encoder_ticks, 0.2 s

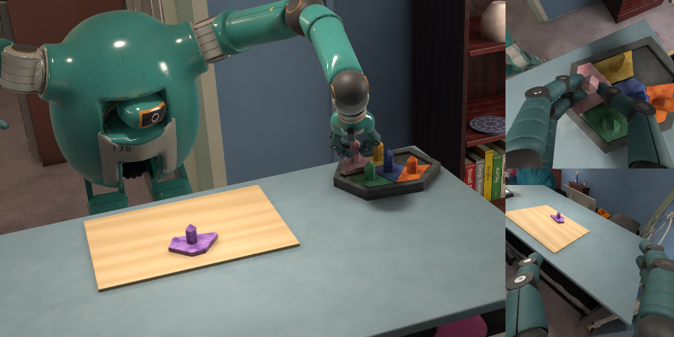R joints -65 55 89 143 160 -23 12, 347 -364 226, 84 44 -31, 53 -79 31, 126, tips 0 -75 146, 12 74 147, -12 74 147. L joints 134 61 -129 58 -59 106 71, 527 416 76, -53 25 -81, 47 88 -3, 13, tips 0 17 145, 12 -15 146, -12 -11 147. Torso joints 359. Base. Camera 2001 -224 799, -87 24 -43, 30 95 -9
1307,2677,3065,3675,3864,1790,2186,126,0,-75,146,12,74,147,-12,74,147,3578,2743,580,2702,1381,3253,2856,13,0,17,145,12,-15,146,-12,-11,147,359,0,0,2048

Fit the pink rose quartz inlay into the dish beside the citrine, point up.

1307,2677,3064,3675,3864,1790,2186,126,0,-75,146,12,74,147,-12,74,147,3577,2743,580,2703,1380,3252,2857,0,0,9,142,12,-8,144,-12,-5,144,359,0,0,2048
